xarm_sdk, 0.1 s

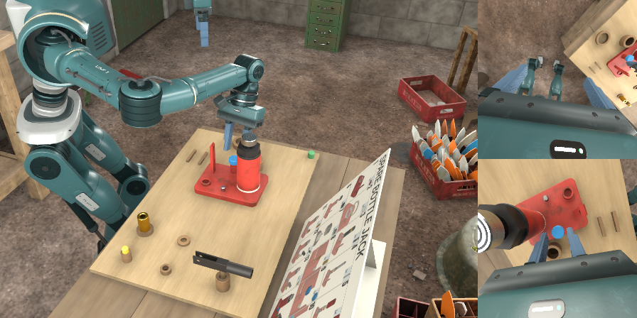R 456 -364 101, -20 -24 -95, -77 64 0, 36. L 413 -54 287, 0 0 -100, 0 -100 0, 110. Base. Camera 296 -1338 828, 14 78 -61, 99 -17 0
right.set_servo_cartesian([455.9, -364.3, 101.2, -179.8, -18.4, -130.0])
right.set_gripper_position(281)
left.set_servo_cartesian([413.1, -54.1, 286.7, -180.0, 0.0, 0.0])
left.set_gripper_position(850)
base.move(0.0, 0.0, 0.0)

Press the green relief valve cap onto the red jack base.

right.set_servo_cartesian([456.0, -364.3, 149.2, -179.8, -18.5, -130.0])
left.set_servo_cartesian([413.0, -54.1, 286.7, -180.0, 0.0, 0.0])
base.move(0.0, 0.1, 0.0)
